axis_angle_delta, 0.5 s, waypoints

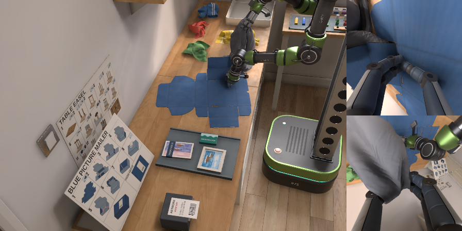R 447 39 311, 40 57 -72, -46 80 38, 0, tips 0 -10 146, 12 2 147, -12 1 147. L 497 151 14, 36 -53 -77, -13 78 -61, 0, tips 0 -1 143, 12 -8 145, -12 -5 147. Base. Camera 118 1621 1221, 33 -64 -70, -92 -38 -10

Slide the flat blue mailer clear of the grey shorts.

right position: 5.9 -0.1 0.0; rotation: 0.00 -0.99 0.14 0.7; thumb: 0.0 2.5 -1.4; index: 0.0 -1.8 -1.0; middle: 0.0 -1.9 -1.1
left position: -0.2 -0.2 -0.9; rotation: 0.86 0.50 0.12 0.6; thumb: 0.0 0.1 0.1; index: 0.0 0.4 0.0; middle: 0.0 0.6 -0.2
base: 0.0 0.0 0.0
